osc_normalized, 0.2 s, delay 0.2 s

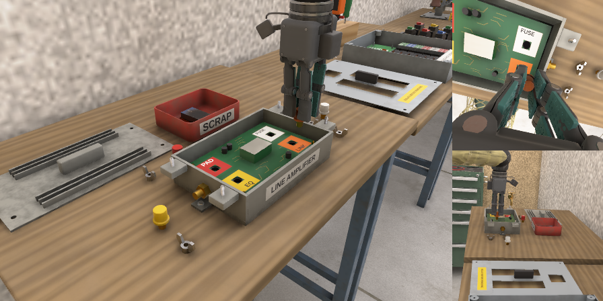R 640 -292 97, -1 -1 -100, -21 -98 1, 14. Camera 466 253 352, 44 -73 -52, -86 -51 -1

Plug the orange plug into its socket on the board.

[0.002, 0.007, -0.007, 0.000, 0.000, 0.000, 0.99]
